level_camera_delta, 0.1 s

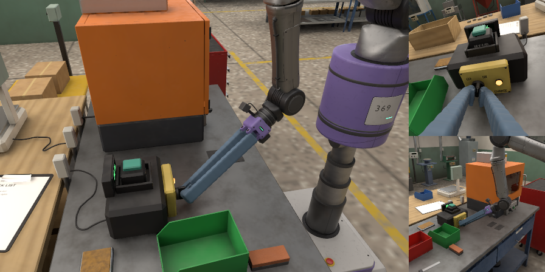R -44 644 677, -72 58 -38, -20 35 91, 9. Camera 700, 0 55 84, 100 0 0

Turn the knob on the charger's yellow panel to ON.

R498501502481501495491
